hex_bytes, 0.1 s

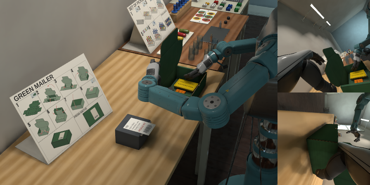R 256 1021 1692, -70 64 30, -45 -7 -89, 35, tips 15 21 124, 21 72 126, 4 72 125. L 81 846 1391, 25 70 66, 8 67 -74, 82, tips 15 2 124, 21 -95 126, 4 -95 125. Base. Camera 1912, 0 55 83, 100 0 0

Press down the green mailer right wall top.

800800800800800800A1A8008008008008008008008008007E07477F78E888E72F255800800800800800800800800800800800800
